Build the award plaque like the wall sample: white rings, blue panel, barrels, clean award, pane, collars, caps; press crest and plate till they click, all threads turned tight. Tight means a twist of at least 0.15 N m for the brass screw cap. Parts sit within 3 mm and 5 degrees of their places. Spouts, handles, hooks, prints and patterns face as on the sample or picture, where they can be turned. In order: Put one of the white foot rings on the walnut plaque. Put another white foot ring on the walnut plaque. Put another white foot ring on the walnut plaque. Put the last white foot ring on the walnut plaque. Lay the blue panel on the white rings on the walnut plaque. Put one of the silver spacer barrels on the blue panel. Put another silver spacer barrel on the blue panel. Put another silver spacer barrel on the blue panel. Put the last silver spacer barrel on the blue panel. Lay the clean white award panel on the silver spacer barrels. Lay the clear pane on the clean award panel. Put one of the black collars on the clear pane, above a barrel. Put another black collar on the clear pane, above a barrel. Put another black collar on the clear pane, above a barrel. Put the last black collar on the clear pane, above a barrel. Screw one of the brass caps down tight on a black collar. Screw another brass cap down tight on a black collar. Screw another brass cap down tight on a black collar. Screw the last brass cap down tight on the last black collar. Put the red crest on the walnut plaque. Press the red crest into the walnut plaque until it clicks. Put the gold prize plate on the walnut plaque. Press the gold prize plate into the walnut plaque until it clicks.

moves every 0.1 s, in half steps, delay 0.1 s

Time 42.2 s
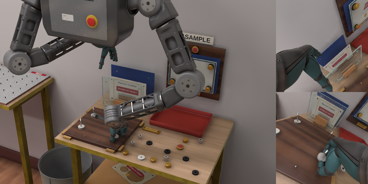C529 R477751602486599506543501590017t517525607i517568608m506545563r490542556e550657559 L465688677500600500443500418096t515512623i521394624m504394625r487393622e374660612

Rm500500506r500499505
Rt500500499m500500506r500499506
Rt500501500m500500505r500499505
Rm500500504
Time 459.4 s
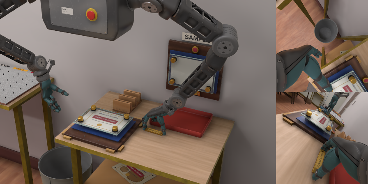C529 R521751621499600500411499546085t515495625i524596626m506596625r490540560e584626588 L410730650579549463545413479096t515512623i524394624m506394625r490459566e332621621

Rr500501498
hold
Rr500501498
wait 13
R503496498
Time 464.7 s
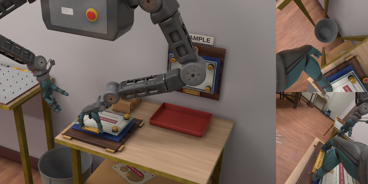C529 R449736601500600501410499543085t515495625i524595626m506595626r490542556e555653580 L410730650579549463545413479096t515512623i524394624m506394625r490459566e332621621

R500536493504500502500
R500524497
R499516498
R501516502
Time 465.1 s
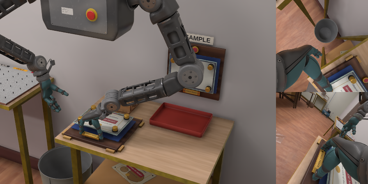C529 R449743600499600502410498543085t515495625i524595626m506595626r490542556e552655577 L410730650579549463545413479096t515512623i524394624m506394625r490459566e332621621

R500514500
R500512500
hold
hold
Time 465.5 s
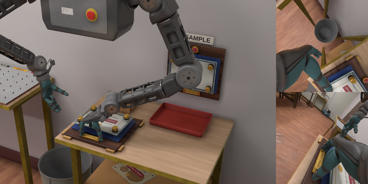C529 R449746600499600503410498543085t515495625i524595626m506595626r490542556e551655577 L410730650579549463545413479096t515512623i524394624m506394625r490459566e332621621

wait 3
Rt500507501i499497500m500494499r500501500
Rt500502501i500499500m500498500
Rt500499500i500501500m500501500r500499500
Rt500497499i500504500m500503500r500499500
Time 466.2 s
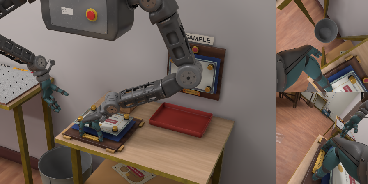C529 R449746600499600503410498543086t515494625i524595626m506595625r490543556e551655577 L410730650579549463545413479096t515512623i524394624m506394625r490459566e332621621

Rt500497499i500503500m500505500
Rt500496499i500506499m500510500r500499504
Ri500506498r500499505
Rt500498500r500500507
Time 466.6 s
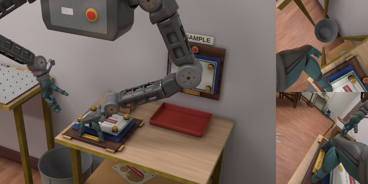C529 R449746600499600502410498543096t515490624i524600626m507601626r490541557e551655577 L410730650579549463545413479096t515512623i524394624m506394625r490459566e332621621

Rt500499500i500502499r500499506
Ri500504499
Rt500499500
Rr500500501
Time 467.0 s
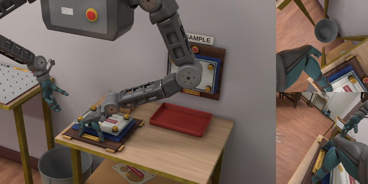C529 R449746600499600502410498543096t515489623i524602626m507606625r490540565e551655577 L410730650579549463545413479096t515512623i524394624m506394625r490459566e332621621

R500498500
R500490500
R500480500
R500474500
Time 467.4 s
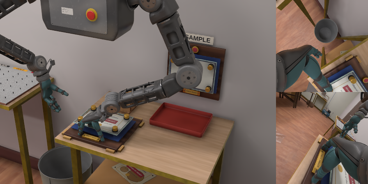C529 R449745600499600502410498543096t515488623i524605625m507606625r490540566e551655577 L410730650579549463545413479096t515512623i524394624m506394625r490459566e332621621

R502474499
hold
R500494500
hold
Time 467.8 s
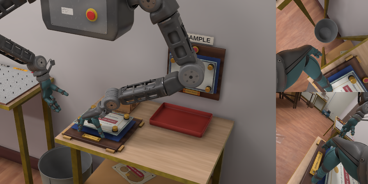C529 R449740600499600502410498543096t515488623i524605625m507606625r490540566e553654576 L410730650579549463545413479096t515512623i524394624m506394625r490459566e332621621

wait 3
R503500500
R512500493
R525502483499500498500
R539504472496500498500e529482488
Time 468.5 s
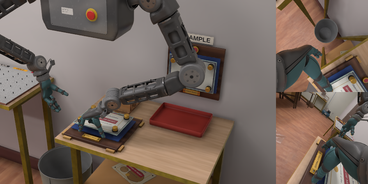C529 R450740599499600503410498543096t515488623i524605625m507606625r490540566e554654576 L410730651579549463545413479096t515512623i524394624m506394625r490459566e332621621

R549506468e535476486
R550508470497500500500
R539510472
R521514484497500500500
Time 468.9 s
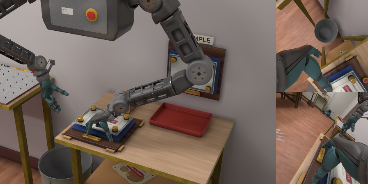C529 R460742593500600500410499543096t515488623i524605625m507606625r490540566e560649573 L410730650579549463544413479096t515512623i524394624m506394625r490459566e332621621

R508520494
R503520500
R502518499
R503520498
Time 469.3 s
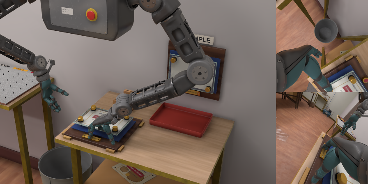C529 R461744592499600500410499543096t515488623i524605625m506606625r490540566e560649572 L410730650579549463545413479096t515512623i524394624m506394625r490459566e332621621

R503526498
R504530499
R506534498
R506538498m501501503
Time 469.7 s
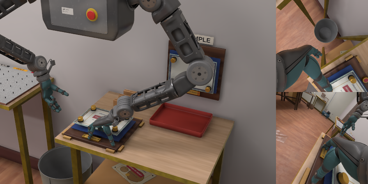C529 R461745592496600502410495543096t515488623i524605625m506606623r490540566e560648570 L410730650579549463544413479096t515512623i524394624m506394625r490459566e332621621

R508540497
Rm501501504
R506538498m501501505
hold
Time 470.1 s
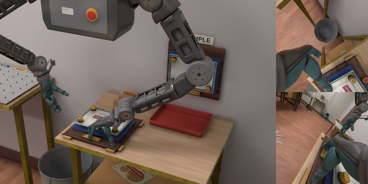C529 R461746592493600503410492543096t515487623i524605625m506606622r490540566e559648568 L411730650579549463544413479096t515512623i524394624m506394625r490459566e333621621

Rm502502505
Rm502502505
Rt500501500m502502505
Rm502502505
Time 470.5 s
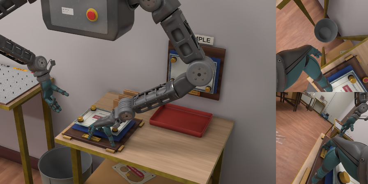C529 R461746592492600504410492543096t515488623i524605625m506606624r490540566e559648568 L411730650579549463544413479096t515512623i524394624m506394625r490459566e332621621

R504534499
R504524499m502501505
R500512500
R497498502
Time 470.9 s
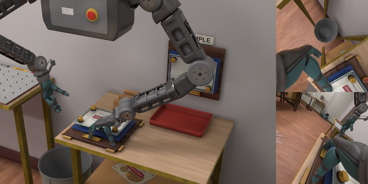C529 R462745592493600503410492543096t515488623i524605625m506608627r490540566e560648567 L411730650579549463544413479096t515512623i524394624m506394625r490459566e332621621

R489490506m502499501
R478484514
R461482525m500500498
R447484536m499500497e470528546
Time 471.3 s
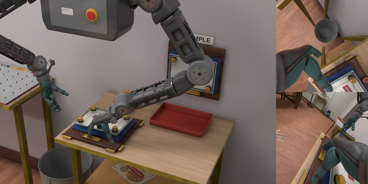C529 R459742593499600500410499543096t515488623i524605625m508606629r490540566e560649571 L410730650579549463545413479096t515512623i524394624m506394625r490459566e332621621

R445490537m498500497e466528544
R457494530
R475498517
hold
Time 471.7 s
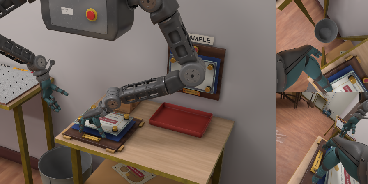C529 R450740600500600500410500543096t515488623i524605625m506606625r490540566e554654578 L410730651579549463545413479096t515512623i524394624m506394625r490459566e332621621

R497500502
hold
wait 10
R500498500
R500490500
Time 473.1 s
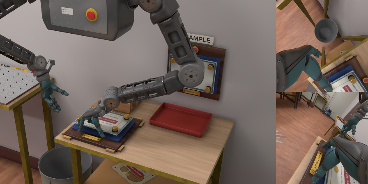C529 R449740600500600499410500543096t515488623i524605625m506606625r490540566e553654579 L410730650579549463545413479096t515512623i524394624m506394625r490459566e332621621

R500476500
R503452498
R509434496
R521426489
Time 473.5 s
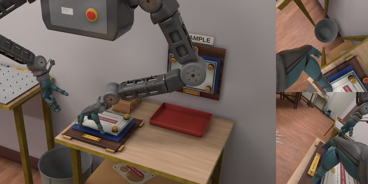C529 R449734600500600500410500543096t515488623i524605625m506606625r490540566e555653579 L410730650579549463545413479096t515512623i524394624m506394625r490459566e332621621

R533432484e546468488
R531450484
R521468491
R508486494
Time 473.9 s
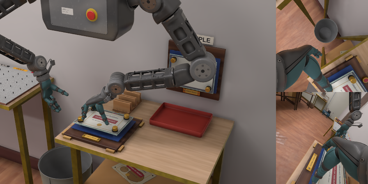C529 R455721597500600499410500543096t515488623i524605625m506606625r490540566e563648576 L410730650579549463544413479096t515512623i524394624m506394625r490459566e332621621

R503496498
hold
hold
hold
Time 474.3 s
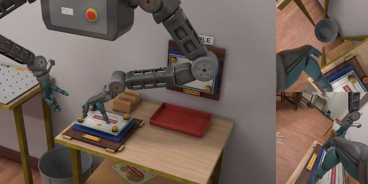C529 R456720597500600499410500543096t515488623i524605625m506606625r490540566e565646576 L410730650579549463545413479096t515512623i524394624m506394625r490459566e332621621

hold
hold
hold
hold
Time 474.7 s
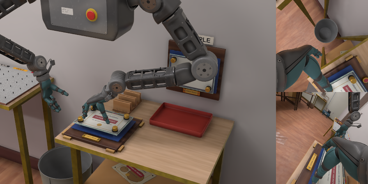C529 R456720597500600499410500543096t515488623i524605625m506606625r490540566e565646576 L410730650579549463545413479096t515512623i524394624m506394625r490459566e332621621

hold
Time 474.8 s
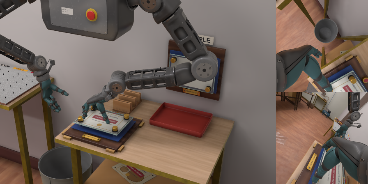C529 R456720597500600499410500543096t515488623i524605625m506606625r490540566e565646576 L410730650579549463545413479096t515512623i524394624m506394625r490459566e332621621

hold
hold
hold
hold
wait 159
done
